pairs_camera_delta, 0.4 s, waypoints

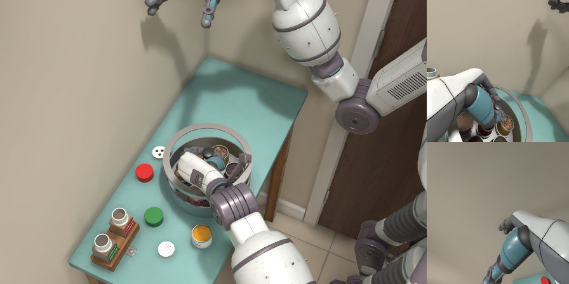R -73 -280 1158, -52 74 -42, -84 -36 40, 119, tips 21 -14 152, 30 130 154, 6 130 155. L -15 31 1352, 22 -26 94, 96 23 -16, 12, tips 21 -36 153, 23 -80 155, 9 -56 78. Camera 1248, 0 -58 -81

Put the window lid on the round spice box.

R: position x=+0 y=+0 z=+1 thumb thumb_x=+0 thumb_y=+0 thumb_z=+0 | L: position x=-2 y=+15 z=+4 rotation rx=+0.0 ry=+0.1 rz=+0.0 grip=-12 thumb thumb_x=+3 thumb_y=-16 thumb_z=-4 index index_x=+2 index_y=+16 index_z=-4 middle middle_x=+0 middle_y=+0 middle_z=+0
